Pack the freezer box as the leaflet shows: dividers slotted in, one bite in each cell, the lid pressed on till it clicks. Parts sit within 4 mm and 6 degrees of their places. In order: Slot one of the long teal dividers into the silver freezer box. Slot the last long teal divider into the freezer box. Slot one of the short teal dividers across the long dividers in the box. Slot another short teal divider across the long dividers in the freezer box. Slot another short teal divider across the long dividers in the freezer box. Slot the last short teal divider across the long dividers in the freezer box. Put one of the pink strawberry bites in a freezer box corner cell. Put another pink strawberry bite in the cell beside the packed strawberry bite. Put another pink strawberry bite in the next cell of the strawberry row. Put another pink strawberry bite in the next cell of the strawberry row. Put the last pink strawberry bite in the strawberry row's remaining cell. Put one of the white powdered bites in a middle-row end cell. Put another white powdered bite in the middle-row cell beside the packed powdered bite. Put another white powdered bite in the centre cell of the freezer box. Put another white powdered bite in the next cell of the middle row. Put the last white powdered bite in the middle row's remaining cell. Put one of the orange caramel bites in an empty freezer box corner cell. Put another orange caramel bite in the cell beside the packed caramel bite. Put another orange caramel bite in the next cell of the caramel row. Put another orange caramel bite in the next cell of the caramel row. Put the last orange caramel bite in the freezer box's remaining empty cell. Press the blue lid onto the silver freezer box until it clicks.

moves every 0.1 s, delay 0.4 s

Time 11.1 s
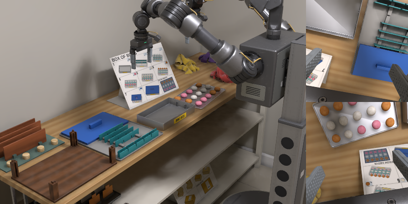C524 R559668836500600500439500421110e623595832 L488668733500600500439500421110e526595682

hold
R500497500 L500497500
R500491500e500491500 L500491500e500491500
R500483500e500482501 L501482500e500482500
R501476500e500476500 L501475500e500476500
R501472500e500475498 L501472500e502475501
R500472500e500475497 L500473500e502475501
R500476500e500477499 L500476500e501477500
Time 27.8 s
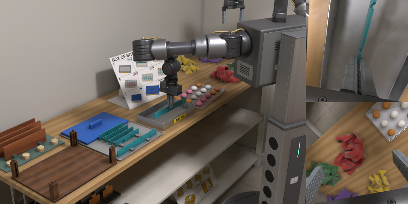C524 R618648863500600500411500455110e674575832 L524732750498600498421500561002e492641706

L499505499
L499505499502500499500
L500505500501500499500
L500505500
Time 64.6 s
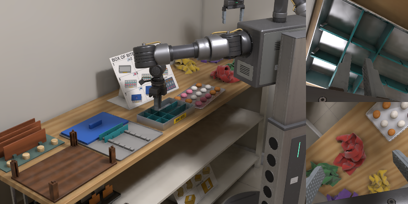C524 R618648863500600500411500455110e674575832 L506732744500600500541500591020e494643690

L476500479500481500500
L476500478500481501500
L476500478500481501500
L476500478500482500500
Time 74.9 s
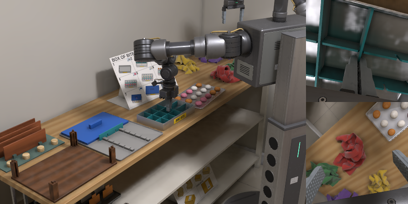C524 R618648863500600500411500455110e674575832 L522742762500600500561500579002e492645717

hold
hold
L500498500
L500486499
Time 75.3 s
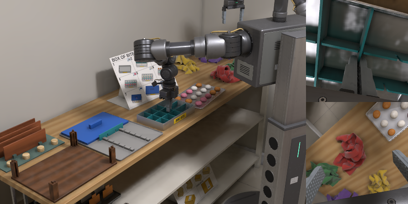C524 R618648863500600500411500455110e674575832 L523742762500600500561500579010e492645717

L499473499500499500500
L491472493500493500500
L482480485500486500500
L474490478500482500500
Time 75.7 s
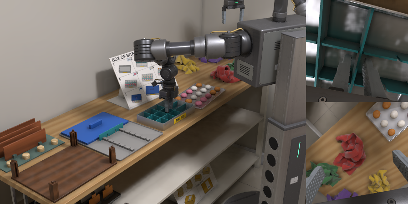C524 R618648863500600500411500455110e674575832 L522742762500600500561500579020e492645717

L470497476500481500500
L469500476500480500500
L469500476500481500500
L469499476499481500500
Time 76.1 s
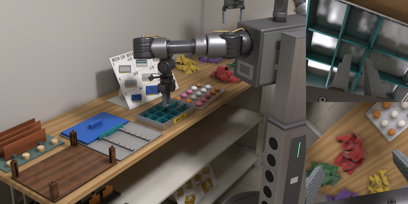C524 R618648863500600500411500455110e674575832 L518732758500600500550500586020e492640710

L470500476499481500500
L470500476500481501500
L470500476500481501500
L469500476500481500500
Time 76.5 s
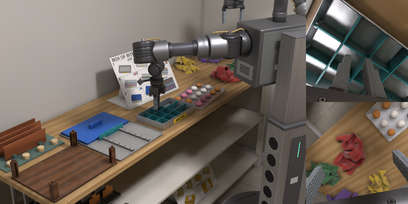C524 R618648863500600500411500455110e674575832 L505732748500600500525500597020e493640695

L469500476500481500500
L470500476500481501500
L470499476500481501500
L470499476500481500500
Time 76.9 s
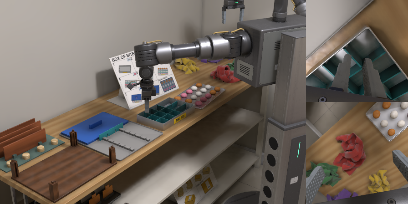C524 R618648863500600500411500455110e674575832 L492732738500600500497500600020e495640683

L469500475500481500500
L469500476500481500500
L470500476500481501500
L470500477499481501500
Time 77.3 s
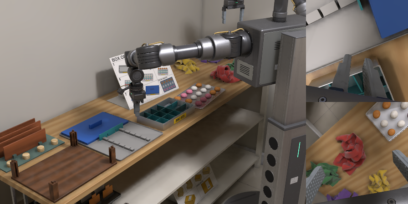C524 R618648863500600500411500455110e674575832 L479732728500600500470500595020e497639676

L470500476499482500500
L470501476500482500500
L470504476500481501500
L474507480500485501500
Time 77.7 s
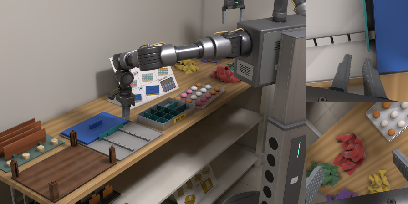C524 R618648863500600500411500455110e674575832 L467732717500600500445500584020e499639672

L480510485500490501500
L488507491
hold
L500500500499500500500
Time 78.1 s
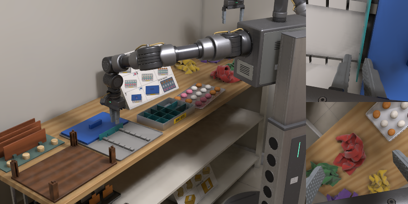C524 R618648863500600500411500455110e674575832 L454733707500600500425500566020e498639673

hold
hold
L501508501
L502516502
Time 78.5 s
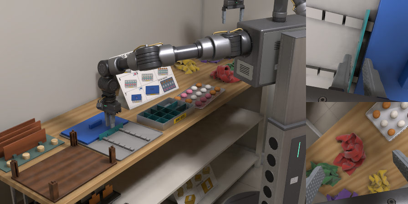C524 R618648863500600500411500455110e674575832 L450735704500600500421500562020e498640675

L503518502
L502514502
L501508501
hold
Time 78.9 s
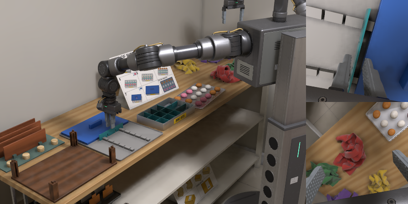C524 R618648863500600500411500455110e674575832 L450737705500600500421500562020e497641676

hold
hold
hold
L501499500500499500480
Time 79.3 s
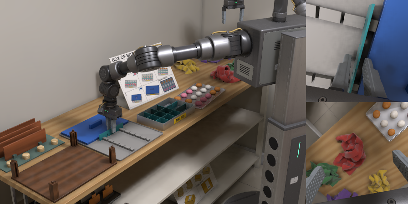C524 R618648863500600500411500455110e674575832 L451743705500600500421500562020e497642678

hold
hold
L500500500
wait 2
L500497500
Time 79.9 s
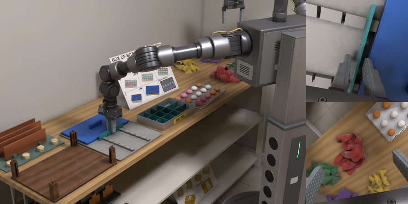C524 R618648863500600500411500455110e674575832 L451742705500600500421500561015e497642678

L500484500
L502470502500501500500
L511465509500506500500
L522468517500512500500
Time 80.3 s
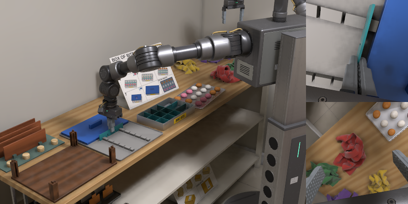C524 R618648863500600500411500455110e674575832 L451742705500600500421500561002e497642678

L530478524500517500500
L533488527500519500500
L534496529499519500500
L535499529500519500500
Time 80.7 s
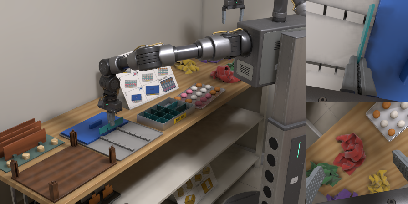C524 R618648863500600500411500455110e674575832 L453733706500600500423500563002e498640674

L536500529500520500500
L535499528500520500500
L535499529500520500500
L535500529500519500500
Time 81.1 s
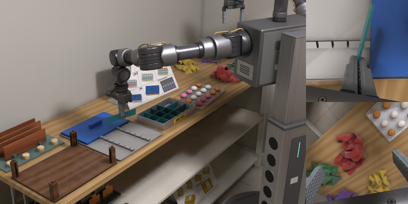C524 R618648863500600500411500455110e674575832 L465726717499600499441500581002e499638671

L535501529500519500500
L535500529500519500500
L535500529500520500500e492501527
L535500528500520500500e492499530
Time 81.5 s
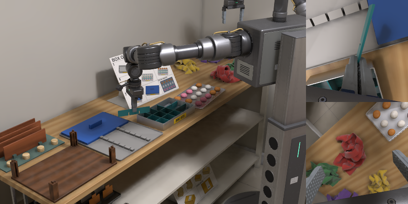C524 R618648863500600500411500455110e674575832 L480726729498600499466500594002e498639675

L535500529500520500500
L535500529500519500500
L536500529500519500500e494495540
L535500529500520500500e496490545
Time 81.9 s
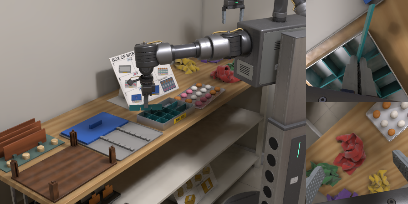C524 R618648863500600500411500455110e674575832 L494726741497600500494500600002e495640684

Re500499500 L535499529500520500500e498487548
L536500529500519500500e502489550
L535502529500519500500e505490552
L534505528500519500500e507493551
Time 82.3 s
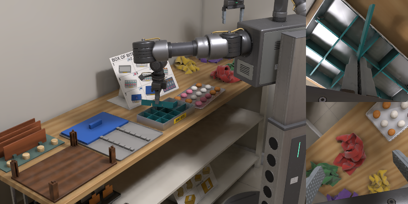C524 R618648863500600500411500455110e674575832 L509727753497600501522500598002e492640699

L527509522501515500500e508500541
L519512516501510500500
L510510508
hold
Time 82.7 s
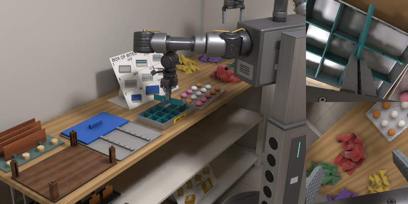C524 R618648863500600500411500455110e674575832 L523727765496600501548500588002e492635720

hold
L501499499
hold
hold
